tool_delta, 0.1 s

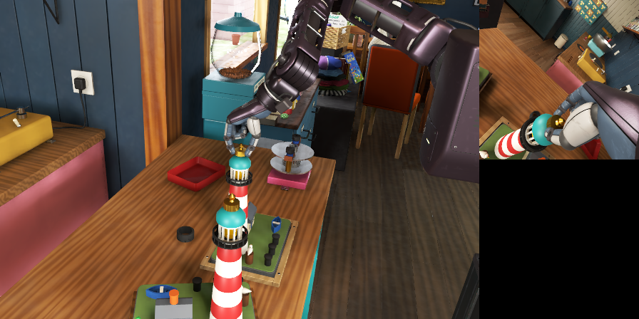R 21 376 815, 0 100 0, -96 0 26, 9, tips 14 25 104, 14 55 105, 6 37 53, -8 36 47, -18 35 43. Base. Camera 652, 2 44 90, 100 -5 0

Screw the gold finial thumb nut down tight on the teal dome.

R498500500500500566491t500510497i502485495m500500501r500500500l501499501 B500500500
